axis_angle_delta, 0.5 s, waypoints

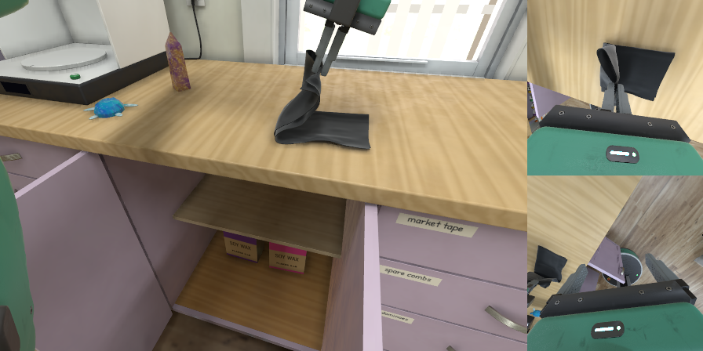R 642 -16 1156, 0 0 -100, 0 -100 0, 110. L 528 357 1004, -14 24 -96, 70 -66 -27, 5. Camera 219 -20 1133, 36 71 -61, 88 -47 -2

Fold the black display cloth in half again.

right position: 0.1 -0.1 -0.1; rotation: 0.96 -0.11 0.24 0.1
left position: 3.7 -3.0 -3.9; rotation: 0.71 0.70 -0.06 6.0; gripper: 0.4
